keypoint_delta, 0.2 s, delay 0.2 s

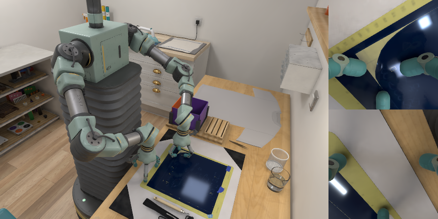R -46 846 732, -4 100 4, -4 -4 100, 100, tips 0 -58 146, 50 29 147, -51 29 146. L 128 858 856, 0 100 0, 89 0 -46, 44, tips 0 30 133, 26 -15 133, -26 -15 132. Base. Camera 1616, 3 56 83, 100 -5 0

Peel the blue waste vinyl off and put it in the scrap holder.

R500511498493500516492500486t500502500i500500500m507494502 L500506500497500502504500498t500500500i500500500m500500500 B500500500
